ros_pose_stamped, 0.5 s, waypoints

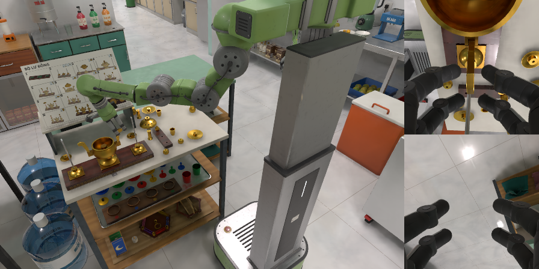R 390 -464 233, 22 -10 -97, 42 91 0, 45, tips 18 -31 147, 18 31 147, -18 30 147, -18 -31 147. L 462 533 181, -2 -30 -95, 100 -2 -2, 21, tips 18 17 146, 18 -19 146, -18 -15 146, -18 15 146. Base. Camera -589 724 901, 68 -41 -61, -53 -85 -3
right_pose: {position: {x: 0.3903, y: -0.4638, z: 0.2334}, orientation: {x: 0.213, y: 0.969, z: -0.027, w: 0.120}}
right_gripper: {position: 0.0454}
right_thumb: {thumb_x: 0.0184, thumb_y: -0.0308, thumb_z: 0.1465}
right_index: {index_x: 0.0184, index_y: 0.0306, index_z: 0.1465}
right_middle: {middle_x: -0.0184, middle_y: 0.0305, middle_z: 0.1466}
right_ring: {ring_x: -0.0184, ring_y: -0.0312, ring_z: 0.1466}
left_pose: {position: {x: 0.4623, y: 0.5334, z: 0.1807}, orientation: {x: 0.704, y: 0.694, z: -0.116, w: 0.101}}
left_gripper: {position: 0.0206}
left_thumb: {thumb_x: 0.0185, thumb_y: 0.0174, thumb_z: 0.1459}
left_index: {index_x: 0.0184, index_y: -0.0192, index_z: 0.1463}
left_middle: {middle_x: -0.0184, middle_y: -0.0150, middle_z: 0.1460}
left_ring: {ring_x: -0.0184, ring_y: 0.0155, ring_z: 0.1460}
base: {forward: 0.0000, left: 0.0000, turn_left: 0.000}

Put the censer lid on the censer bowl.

right_pose: {position: {x: 0.3904, y: -0.4636, z: 0.2335}, orientation: {x: 0.213, y: 0.969, z: -0.026, w: 0.120}}
right_gripper: {position: 0.0458}
right_thumb: {thumb_x: 0.0184, thumb_y: -0.0310, thumb_z: 0.1466}
right_index: {index_x: 0.0184, index_y: 0.0309, index_z: 0.1466}
right_middle: {middle_x: -0.0184, middle_y: 0.0308, middle_z: 0.1466}
right_ring: {ring_x: -0.0184, ring_y: -0.0315, ring_z: 0.1466}
left_pose: {position: {x: 0.4670, y: 0.5413, z: 0.2167}, orientation: {x: 0.672, y: 0.723, z: -0.114, w: 0.108}}
left_gripper: {position: 0.0391}
left_thumb: {thumb_x: 0.0185, thumb_y: 0.0274, thumb_z: 0.1462}
left_index: {index_x: 0.0184, index_y: -0.0276, index_z: 0.1463}
left_middle: {middle_x: -0.0184, middle_y: -0.0281, middle_z: 0.1464}
left_ring: {ring_x: -0.0184, ring_y: 0.0279, ring_z: 0.1464}
base: {forward: 0.0002, left: 0.0002, turn_left: 0.000}
